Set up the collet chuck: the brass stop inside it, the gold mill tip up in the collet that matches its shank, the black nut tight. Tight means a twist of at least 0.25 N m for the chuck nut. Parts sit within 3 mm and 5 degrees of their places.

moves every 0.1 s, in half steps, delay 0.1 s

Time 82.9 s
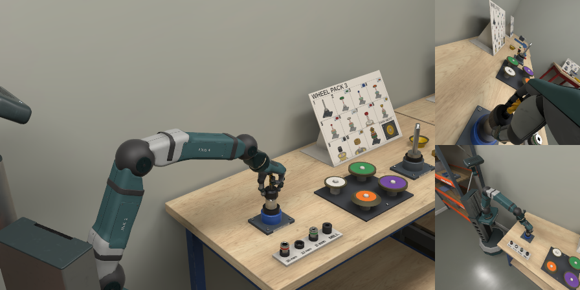C526 R533726625495599513591499542026t516518624i515574626m506544564e441655552

Rt485501500i514499500m500500502
Rt481506500i518494500m500500502
Rt484509500i515492500
Rt494511500i505490499m500500502
Rt505515500i496486498
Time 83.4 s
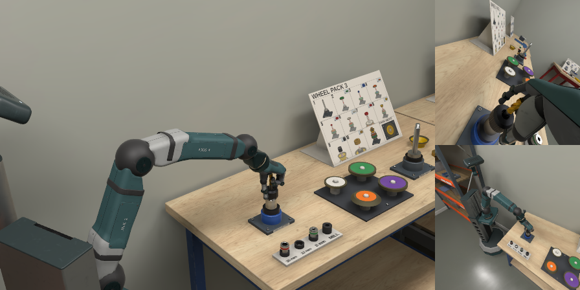C526 R533726625494599513591500542024t496519625i535572626m506544568e441655552

Rt512518499i491483496
Rt515512500
Ri491487497m500500501
Rt515511499i490487496
Rt516511498i489487495
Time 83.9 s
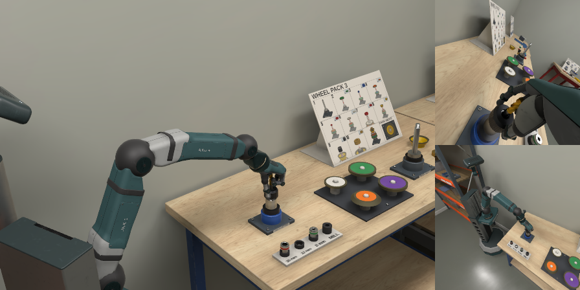C526 R533726625494599513591500542014t497526625i535566626m506544569e441655552

Rt517512498i489487495
Rt518513497i489487495
Rt520514497i490486496
Rt520515497i491485496
Rt518517497i493484496
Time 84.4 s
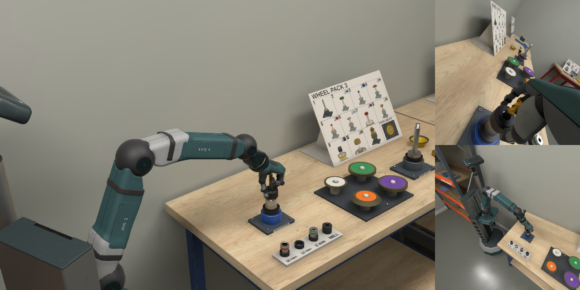C526 R533726626495599513590499543022t503521624i524571626m506544570e441655553

Rt510499500i494501500
Rt508496500i496503500
Rt505495500i497504500
Rt497496500i502503500
Rt488499500i512500500
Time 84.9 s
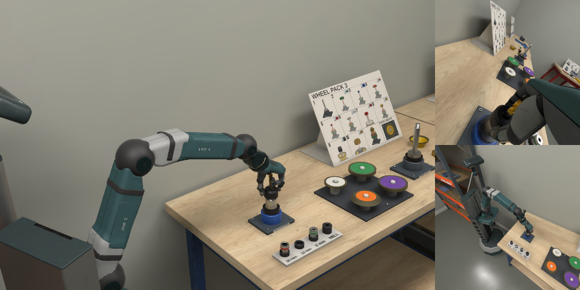C526 R533726625495599513590500543030t518516624i514576626m506544570e441655552

Rt480505500i519495500
Rt479509500i519492500
Rt488510500i510491499
Rt500513500i500488498
Rt510517500i493484497
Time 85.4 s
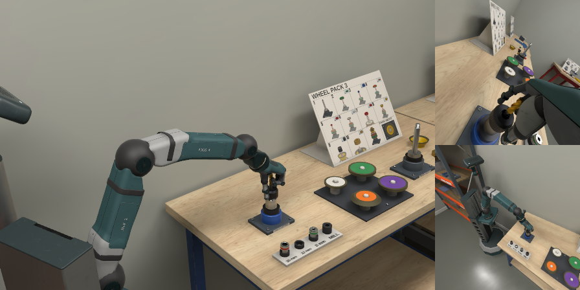C526 R533726625494599513591500542021t494521624i536570626m506544570e441655552

Rt512517499i491483496
Rt514511500i491486496
Rt514510500
Rt516511499i490487496
Rt517512498i489488495
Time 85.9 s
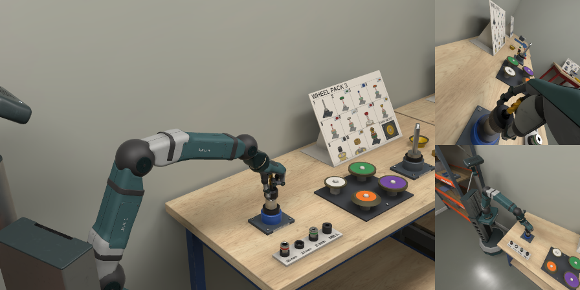C526 R533726625495599513591499542015t497525625i534566626m506544570e441655552

Rt518512497i488488495
Rt519513497i489487495
Rt520514497i491485496
Rt520516497i492484496
Rt515518496
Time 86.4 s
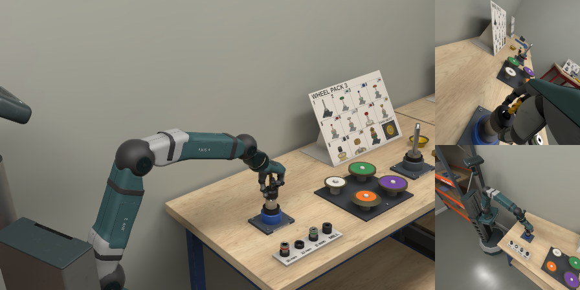C526 R533726625495599513590499543023t507520624i521572626m506544570e441655553

Rt509497500i496502500
Rt508495500i498504500
Rt502495500i500504500
Rt492497500i508502500
Rt482502500i516497500
